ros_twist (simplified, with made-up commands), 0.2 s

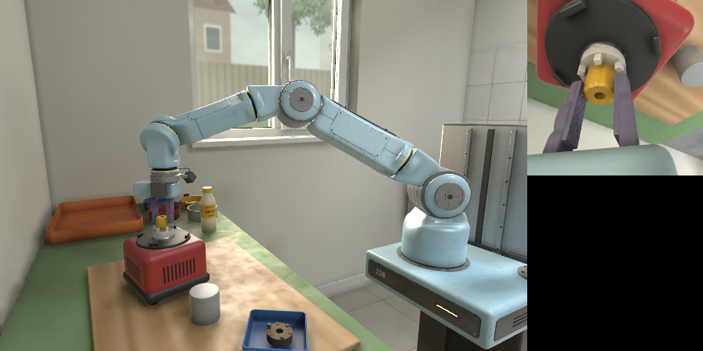R 670 -263 1038, 0 0 -100, -78 62 0, 27. Base. Camera 787 510 1277, -43 -88 -18, -90 44 -1

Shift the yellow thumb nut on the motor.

twist: {linear: {x: 0.020, y: 0.016, z: 0.004}, angular: {x: 0.00, y: 0.00, z: -1.99}}
gripper: {position: 0.001}
cmd_vel: {linear: {x: 0.000, y: 0.000}, angular: {z: 0.00}}
